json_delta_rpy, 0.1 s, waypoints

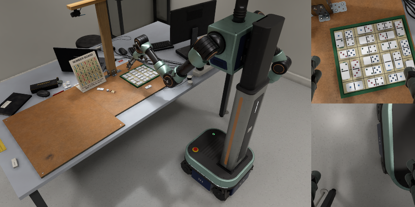R 2 -310 447, 0 0 -100, 9 100 0, 126, tips 0 -75 146, 12 74 147, -12 74 147. L 629 247 885, 38 -9 -92, -25 -97 -1, 126, tips 0 72 146, 12 -73 147, -12 -73 147. Base. Camera -588 1181 1793, 57 -51 -64, -69 -73 -3

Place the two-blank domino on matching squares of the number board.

{"right": {"position": {"x": -0.1, "y": -0.4, "z": -0.3}, "rotation": {"roll": -0.1, "pitch": 0.0, "yaw": 0.0}}, "left": {"position": {"x": -8.4, "y": -13.1, "z": 16.8}, "rotation": {"roll": 0.7, "pitch": -5.9, "yaw": -2.7}, "thumb": {"thumb_x": 0.0, "thumb_y": 3.1, "thumb_z": -1.1}, "index": {"index_x": 0.0, "index_y": -0.4, "index_z": 0.4}, "middle": {"middle_x": 0.0, "middle_y": -1.3, "middle_z": -0.5}}, "base": {"forward": 0.1, "left": 0.3, "turn_left": 0.0}}
